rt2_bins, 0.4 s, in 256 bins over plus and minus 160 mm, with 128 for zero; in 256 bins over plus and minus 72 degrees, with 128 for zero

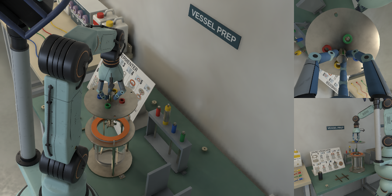R 269 206 1166, 0 -1 -100, -53 85 -1, 19, tips 0 -21 145, 14 10 146, -12 8 146. Base. Camera -243 -690 2036, 47 61 -65, 83 -55 8

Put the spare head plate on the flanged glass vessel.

0 128 129 73 128 128 128 175 128 128 128 128 128 128 128 128 128 128 128 128
